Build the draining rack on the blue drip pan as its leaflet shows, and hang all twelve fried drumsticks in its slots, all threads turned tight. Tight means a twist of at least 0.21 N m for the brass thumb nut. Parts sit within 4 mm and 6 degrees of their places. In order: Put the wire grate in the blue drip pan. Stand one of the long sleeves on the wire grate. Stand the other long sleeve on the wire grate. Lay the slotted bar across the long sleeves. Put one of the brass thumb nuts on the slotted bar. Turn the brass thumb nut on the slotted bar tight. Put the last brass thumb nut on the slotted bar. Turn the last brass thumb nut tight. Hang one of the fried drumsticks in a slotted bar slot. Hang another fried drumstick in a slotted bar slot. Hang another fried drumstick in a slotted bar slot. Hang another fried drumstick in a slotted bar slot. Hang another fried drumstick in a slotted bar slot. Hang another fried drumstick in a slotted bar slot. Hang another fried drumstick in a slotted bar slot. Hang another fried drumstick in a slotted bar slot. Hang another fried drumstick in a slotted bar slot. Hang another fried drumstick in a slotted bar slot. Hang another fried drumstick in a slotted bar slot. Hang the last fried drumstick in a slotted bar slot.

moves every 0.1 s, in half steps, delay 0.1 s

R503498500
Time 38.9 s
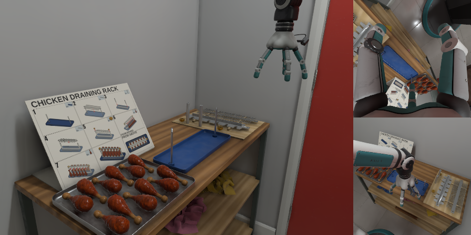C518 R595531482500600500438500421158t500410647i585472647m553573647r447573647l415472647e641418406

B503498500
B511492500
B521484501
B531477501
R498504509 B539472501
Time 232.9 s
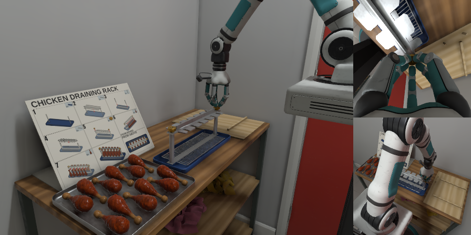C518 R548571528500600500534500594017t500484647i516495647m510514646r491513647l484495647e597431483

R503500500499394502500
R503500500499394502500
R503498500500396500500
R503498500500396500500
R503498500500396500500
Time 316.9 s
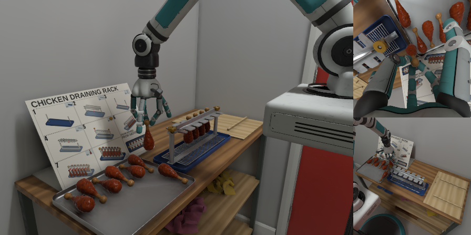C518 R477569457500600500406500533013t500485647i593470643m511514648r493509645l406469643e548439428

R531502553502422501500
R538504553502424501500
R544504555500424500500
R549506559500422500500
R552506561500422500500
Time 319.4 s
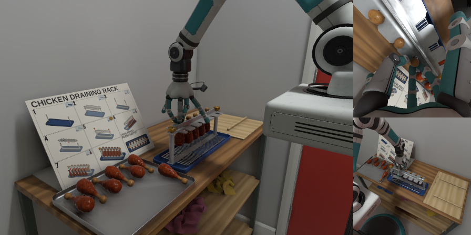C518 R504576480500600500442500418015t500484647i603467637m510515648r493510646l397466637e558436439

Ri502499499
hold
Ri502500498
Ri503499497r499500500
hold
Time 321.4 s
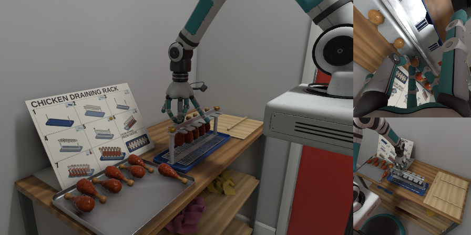C518 R504576480500600500442500418015t500484647i604466637m510515648r492510646l395465635e558436439

Rt500501500i501500499m500499500
Rt500499500i501500500m500501500l501501501
Rm500501500r499501500
Rt500499500m501501500
Rm501501500r499502500
Rt500497499i499500501m503503499r498503500
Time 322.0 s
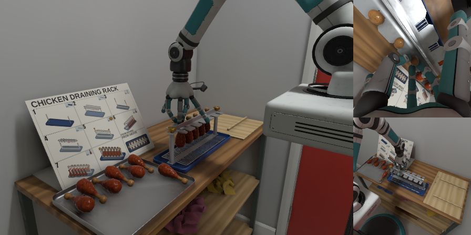C518 R504576480500600500442500418018t500482648i604466637m511516648r492511646l396466636e558436439

Rt500496499m503503500r497504500
Rm502502500
Ri504499496m501500500r498503501l496498497
R502494501t500501500i506498495m499499500l494498495
R502474501t500501500i508498493m499498499l493498494
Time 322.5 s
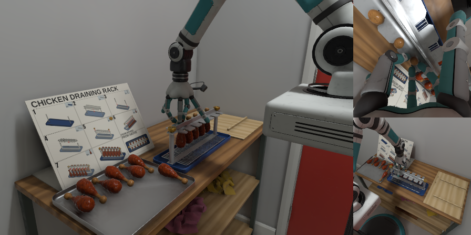C518 R504575480500600500442500418026t500479647i605466636m513518647r489515646l393465634e558436439

R498456496500506500500i507498494
R479458474500528500500i504499497r500501500
R456474455500552500500i504499496l498499498
R440496443500568500500i503499497
R435512437499576502500
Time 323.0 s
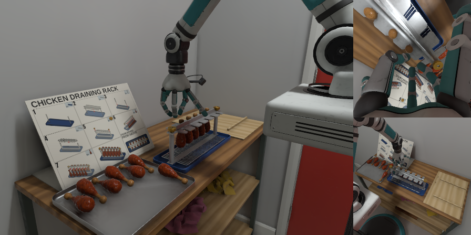C518 R497568473500600500422501437025t500479647i611464631m512517647r489516646l388464630e557434433

R433516435499578502500
R436516435500580500500
R436518435500580500500
R433518435499578502500
R433516435499578502500
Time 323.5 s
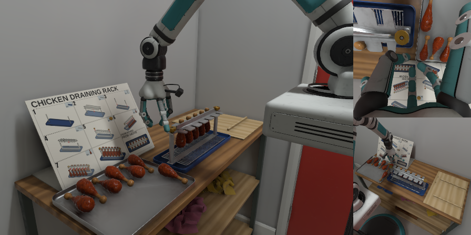C518 R479573455501600500400501507025t500479647i612464630m512517647r489516646l388463629e546440427

R435516437500580503500
R435516437500580503500
R433516435499580502500
R435516434499580502500
R436516435499580502500
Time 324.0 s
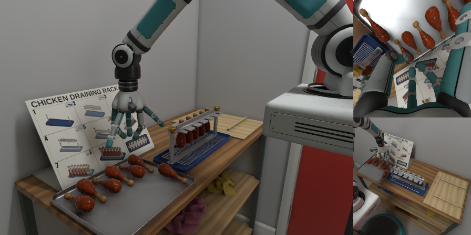C518 R458578435501600500438500579025t500479647i612464630m512517647r489516646l387463629e534449419

R435516437499578502500
R435516437500578500500
R433516435500580500500
R435516434500580503500
R436516435500578503500
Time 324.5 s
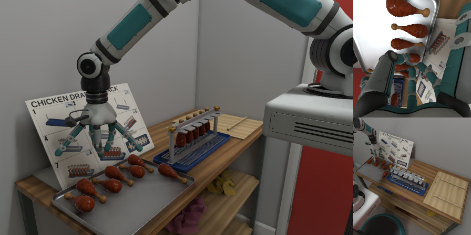C518 R441583418501600500501500600025t500479647i612464630m512517647r489516646l387463629e524463411

R437518438500576503500
R442530444499570502500
R455542454499558502500
R476546475499534502500
R494538491500512503500
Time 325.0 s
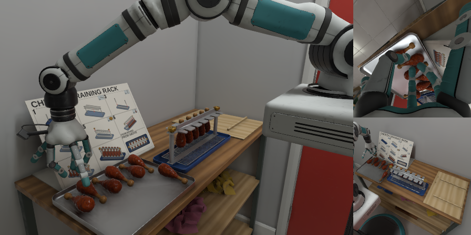C518 R426592403501600500560500580025t500479647i612464630m512517647r489516646l387463629e516482404

R501520498
hold
R503498502500500500500
R503496502
hold
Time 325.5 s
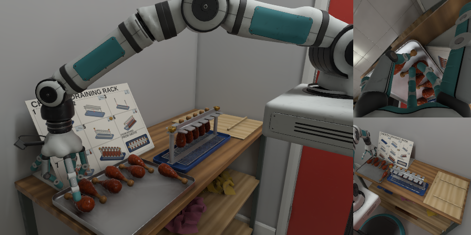C518 R425596403500600500562500579025t500479647i612464630m512517647r489516646l387463629e515485404

hold
R503498500
R503506500500506500500
R504514498500510500500
R506524499500512500500
R504530498499510502500
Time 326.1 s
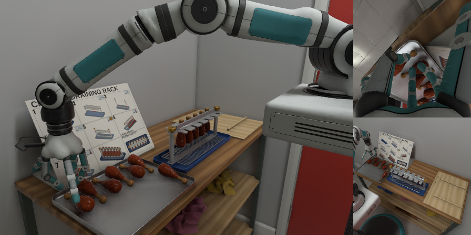C518 R425600402500600500567500575025t500479647i612464630m512517647r489516646l387463629e515487404

R503534500499506502500
R503532500
R504528501
R503520500
hold
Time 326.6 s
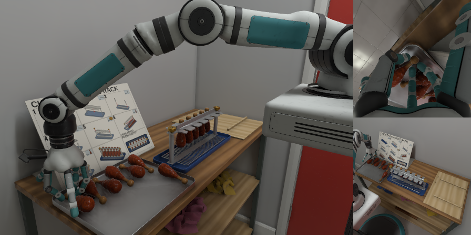C518 R425608402500600500569500573025t500479647i612464630m512516647r489516646l387463629e513493404

R504500501
hold
hold
Rt500503500m499499500r501499500
Rt500506500m497496500r503496500
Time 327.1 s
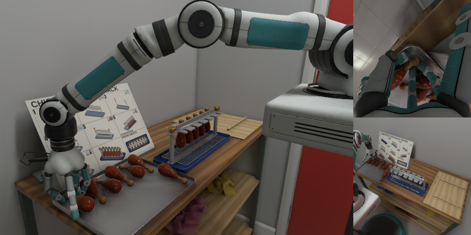C518 R426609402500600500569500573023t500481647i612464630m512516647r489516647l387463629e513493404

hold
Rt500506499m497496500r503496500
Rt500501499m500500499r503495500
Rt500505497i499500500m497496497r501497498l501500501
Rt500508496i495501504m496494496r503496497l505502504
Ri494502505r502497497l506502505
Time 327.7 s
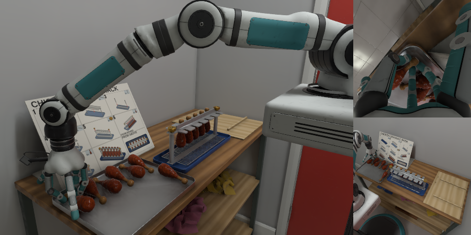C518 R426609402500600500568500573017t500484647i610464631m510515647r491513647l390464631e513493404

Ri494502505l506502505
Ri494502505r502496498l506502505
R503494500i494502505l506502505
R503476500t500506497i494502504l506502504
R504452498i494502504m498494498l506502504
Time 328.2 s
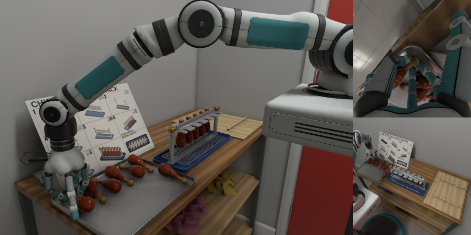C518 R426607402500600500569500573017t500485647i602467638m510515647r491513647l398467638e514491404

R511428496i494502504r502495497l506502504
R517414490i494502504l506502504
R520406487
R523406490501498498500m498493497r500499500l504501502
R530406500501486498500
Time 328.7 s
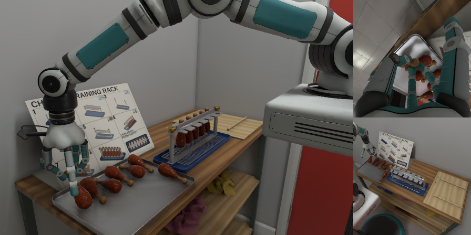C518 R429585400499600500568500573015t500485647i595469643m511514647r492510645l405469642e519472403

R538410513498470499500
R545438533498450499500
R547474550501434498500
R549494559501428498500i499500500m496493496r502500499
R549498559500428500500
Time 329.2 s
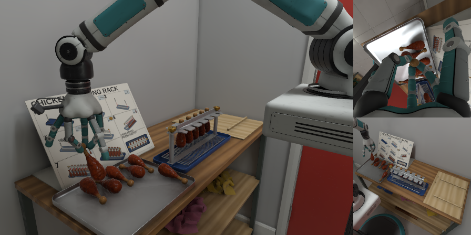C518 R441572410500600500525500597015t500485647i594469643m511514647r492511646l407469643e528456408

R549498559500426500500
R549498559500426500500
R547498560500426500500
R547498560501426498500
R549498559501426498500
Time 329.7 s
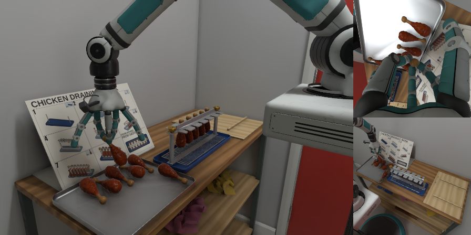C518 R453572426500600500456500590015t500485647i593469643m511514647r492511645l407469643e534448415

R549498559500426500500r501501500
R549498559500426500500
R549498559501426498500
R549500559501426498500
R549498559500426500500
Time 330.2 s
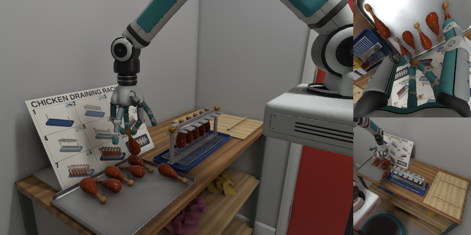C518 R466572443500600500408500540016t500485647i593469643m511514647r493512646l407469643e541443422

R549498559500426500500
R549498559500426500500
R549498559500426500500
R547498560502426501500
R549500559503424500500t501506497m495493496
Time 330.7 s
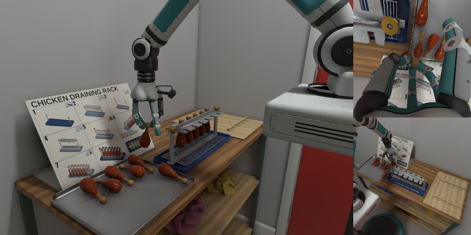C518 R478573459500600499404499471016t500485647i593469643m511514647r493512646l407469643e547440430

R549498559501426498500
R545498556500430500500
R543500549500436500500t501506497r500500501
R537506530500454500500
R530510513502472501500
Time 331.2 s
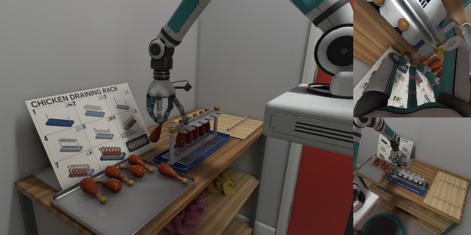C518 R490574473500600499439499421016t500485647i593469643m510514647r492512647l407469643e551439436

R520506503503486500500t501506497m495493496r501497498
hold
hold
Rt501506497m496492495r500499499
Rt501505497m497493496
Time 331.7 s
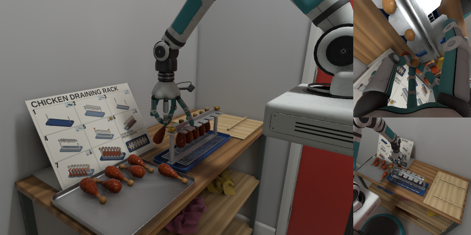C518 R492575473500600500442501418015t500485647i593469643m510514647r492511646l407469643e552439436

R509498494t501505498i502500499m498494497r500501500l498500499
R517498490t500504498i504499498m498495498l496499498
R521498488i505499497l495499497
R522500487i506498497m498496498r501499500l494498497
R518502489t500504498i505498497l495498497
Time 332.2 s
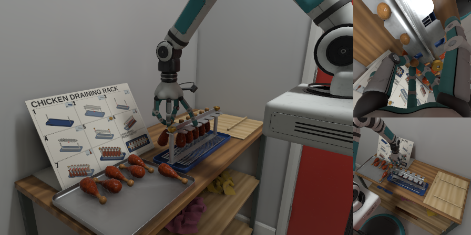C518 R495575471500600500442501418016t500484647i598468640m510515647r492512646l402468641e554437435

R514504491i504498497r500499500l495498497
R509502494t500503498i503499498r499500500
Ri503499498l497499498
Rm498496498r500499499
Ri502500499l498500498
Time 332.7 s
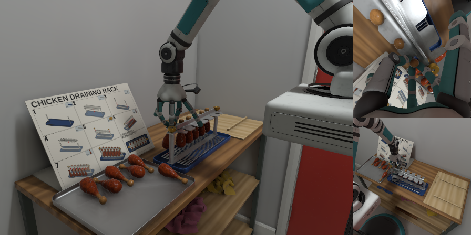C518 R497576469500600500442501418016t500484647i604466637m510515647r491512646l397466637e554436434

Rt500503499i501500499m499497499l499500499
Rt500501500i499500500m500499500r500500501l501500500
Rt500499500m500501500r500501501l501500501
Rr499501501
Rm501501500r499502500
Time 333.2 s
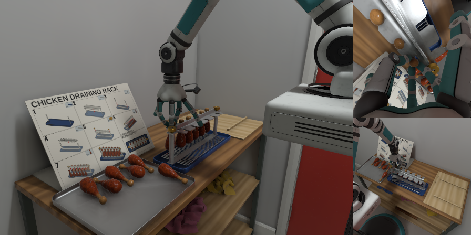C518 R497576469500600500442501418018t500483647i603466637m510516647r491512646l397466637e554436434

Rt500499500
Rt500497500m502502500r498503500
hold
Ri503499498m501501499r498502500l497499498
Ri505499496r499502500l494498495
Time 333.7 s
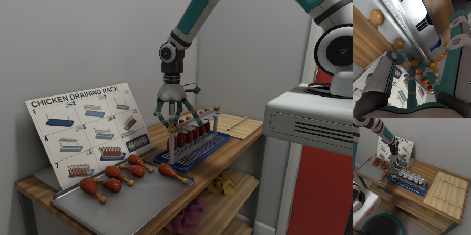C518 R497576469500600500442501418024t500480647i603466636m512517647r489515646l397466637e554436434

R503494500i506498496l494498495
R503474500t500500499i505499496l496499496
R499456494499506502500i504499497m500499500l494498494
R478464466499530502500i502499498l494498495
R453484435500556500500i504499496
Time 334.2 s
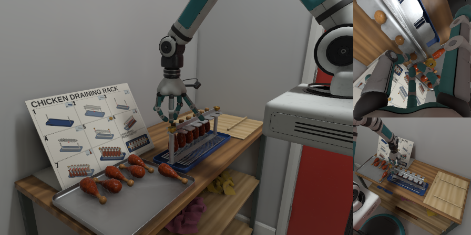C518 R495569466500600500434500425025t500480646i609465633m512517646r489516646l392465634e557433431

R438506419500570500500
R437522413500574500500l496499496
R437528413500576500500i502499498
R439526415499578502500
R439524417499580502500l497499497
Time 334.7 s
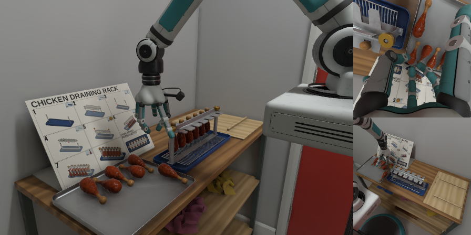C518 R477575443501600501401501485024t500480646i610464632m512516646r489516646l390464632e546439422

R439524417499580502500i504499496l497499497
R441524419499582502500
R446522422499582502500l497499497
R453518430499584502500
R458516439499584502500
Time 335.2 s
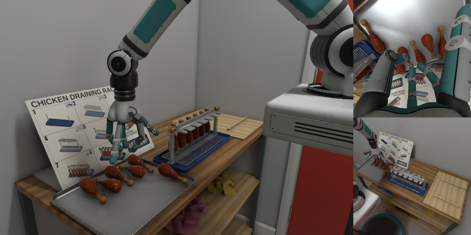C518 R461581421501600500419500559024t500480646i610464632m512516646r489516646l389464631e535448413

R464514448499584502500i502499497
R469512455499584502500
R475510459500584503500
R481510466500582500500i502499498
R483508470500582500500
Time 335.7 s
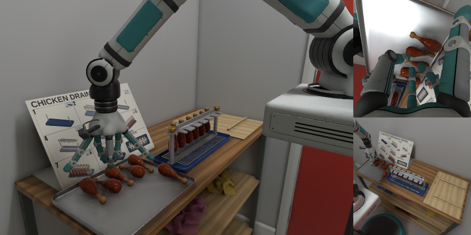C518 R453585408500600500485500599024t500480646i609465633m512516646r489516646l389464631e529454407

R483508472500584500500i502499498
R485514474499580502500i504499496
R488528476500574503500
R490538483502554501500
R497544490500526500500
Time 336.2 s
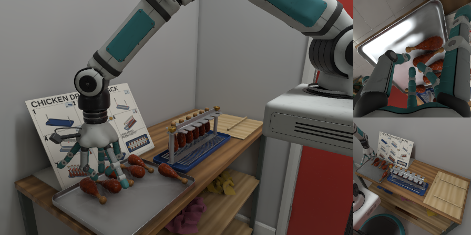C518 R448593401501600500553499585024t500480646i609465633m512516646r489516646l389464631e525461403

R501532498
R504512501
hold
hold
R503500500500502500500
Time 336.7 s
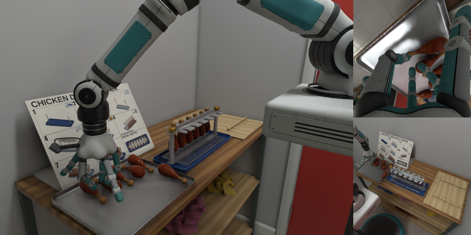C518 R448596401500600500554500584024t500480646i609465633m512516646r489516646l389464631e523464403

R504514498500508500500
R506530495500512500500
R505540496
R504542498
R503536500499502502500
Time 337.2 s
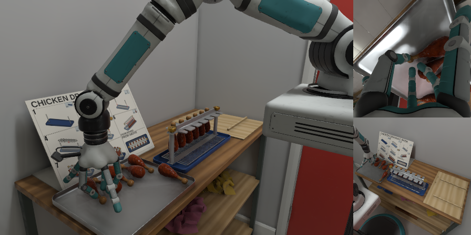C518 R449606400501600500559500581024t500480646i609465633m512516646r489516646l389464631e520469403

R503526500
R502514501
hold
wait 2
Rt500503500m498498500r502498500l499499499
Rt500504500m497496500r502496500
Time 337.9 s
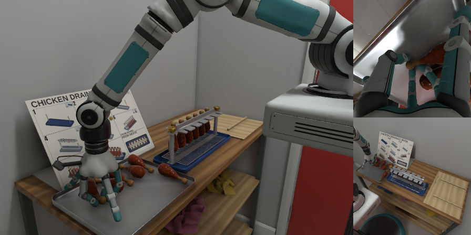C518 R449609400500600500560500580024t500480646i609465633m512516646r489516646l389464631e519472403

Rt500504500r502496500
Rt500501500m497496500r501498500l499500499
Rt500499500m497496500r499500500
Rt500501499m499499499r501498499
Rt500506498i503499497m499498498r503496498l500501500
Rt500508496i499500500m498497497r504495497l503501502
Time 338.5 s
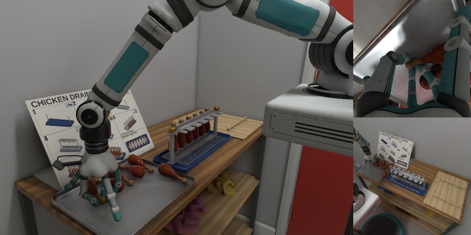C518 R449609400500600500560500580018t500482647i609465633m509512647r490514647l389464631e519472403

Rt500507497i497501503l505502504
Ri496501503l505501504
R503484500i497501502r502495498
R502462501l501500500
R498436506i496501503
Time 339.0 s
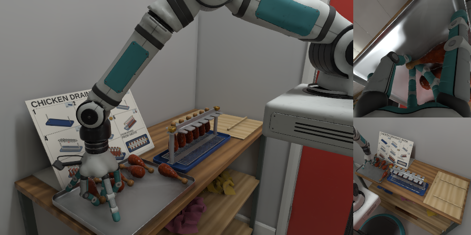C518 R449607400500600500560500580016t500483646i603466637m508512646r491514647l398467638e520470403

R493416512i495502503m499496498
R489404514
R488400516m500497499r501494497
R502402521500492500500i496501502l496499497
R529404529500476500500i495501502
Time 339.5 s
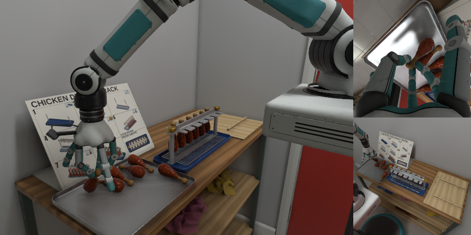C518 R446583404500600500559501581016t500483646i598468641m509511646r490513647l402468641e528456405

R564426535501460498500
R595460536501448498500
R614486538500440500500
R619492538500436500500
R615492543500434500500
